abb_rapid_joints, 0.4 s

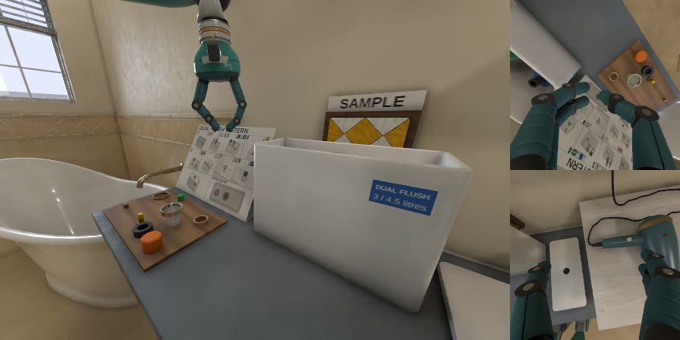R joints 118 89 -91 132 -100 70 -17, 457 -246 1116, 58 -1 -81, -2 -100 0, 126, tips 0 -75 146, 12 74 147, -12 74 147. L joints 107 99 -90 111 109 -87 -7, 390 391 1062, 2 -2 -100, -77 64 -3, 13, tips 0 14 143, 12 -16 145, -12 -16 145. Torso joints 479. Base. Head 46 17. Camera 173 67 1079, 67 68 -30, 72 -70 0
T_ROB_R: MoveAbsJ [118.4,89.0,-90.9,131.8,-100.1,70.5,-17.0], vmax, fine, tool0;
T_ROB_R: g_MoveTo 126.1;
T_ROB_R: Set_thumb [0.0,-75.0,145.6];
T_ROB_R: Set_index [11.5,73.7,146.7];
T_ROB_R: Set_middle [-11.5,73.7,146.7];
T_ROB_L: MoveAbsJ [107.0,99.4,-90.2,111.1,108.5,-86.5,-7.5], vmax, fine, tool0;
T_ROB_L: g_MoveTo 12.8;
T_ROB_L: Set_thumb [0.0,14.3,142.6];
T_ROB_L: Set_index [11.5,-15.6,144.8];
T_ROB_L: Set_middle [-11.5,-15.6,144.7];
Set_torso [479.2];
Set_base [0.0,0.0,0.0];
Set_head [45.7,17.2];

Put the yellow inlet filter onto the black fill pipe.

T_ROB_R: MoveAbsJ [118.3,88.9,-91.0,131.8,-100.2,70.5,-16.9], vmax, fine, tool0;
T_ROB_R: Set_thumb [0.0,-74.9,145.6];
T_ROB_R: Set_index [11.5,73.6,146.8];
T_ROB_L: MoveAbsJ [98.0,113.7,-94.8,116.3,103.9,-77.8,0.3], vmax, fine, tool0;
T_ROB_L: g_MoveTo 26.3;
T_ROB_L: Set_thumb [0.0,21.9,145.2];
T_ROB_L: Set_index [11.5,-21.1,146.6];
T_ROB_L: Set_middle [-11.5,-21.1,146.6];
Set_head [45.6,17.2];
